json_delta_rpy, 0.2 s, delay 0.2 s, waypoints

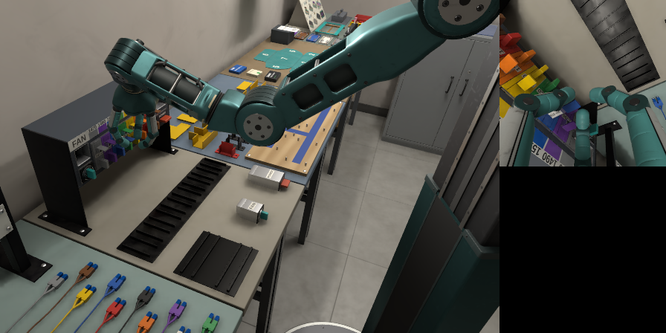R 596 -221 203, 13 -9 -99, 2 100 -9, 25, tips 0 -20 153, 16 9 152, -20 11 153. Base. Camera 395 551 684, -8 -81 -58, -100 4 7

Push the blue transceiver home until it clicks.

{"arm": {"position": {"x": -21.5, "y": 4.6, "z": -4.6}, "rotation": {"roll": -6.9, "pitch": -10.6, "yaw": -9.6}, "grip": 0.15, "thumb": {"thumb_x": 0.0, "thumb_y": 1.0, "thumb_z": 0.0}, "index": {"index_x": 0.0, "index_y": 0.3, "index_z": 0.0}, "middle": {"middle_x": 2.2, "middle_y": -1.1, "middle_z": -0.3}}}
